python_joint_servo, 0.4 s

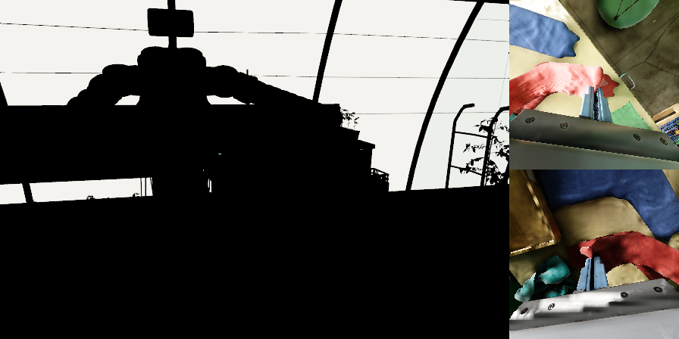R joints 70 19 -81 91 71 -93 -20, 778 78 933, 0 -1 -100, -100 0 0, 3. L joints 61 55 -78 131 70 -92 110, 552 199 933, -1 0 -100, -58 81 1, 4. Torso joints 754. Base. Camera 1862 -8 1282, -95 22 -23, 22 98 1
right.servo_j([1.230, 0.325, -1.408, 1.587, 1.239, -1.624, -0.346])
right.gripper.move(0.003)
left.servo_j([1.059, 0.962, -1.353, 2.288, 1.213, -1.605, 1.911])
left.gripper.move(0.004)
torso.move(0.754)
base.move(0.000, 0.000, 0.000)

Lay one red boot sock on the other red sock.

right.servo_j([1.205, 0.293, -1.424, 1.524, 1.208, -1.589, -0.370])
right.gripper.move(0.000)
left.servo_j([1.020, 0.983, -1.368, 2.255, 1.167, -1.560, 1.868])
left.gripper.move(0.006)
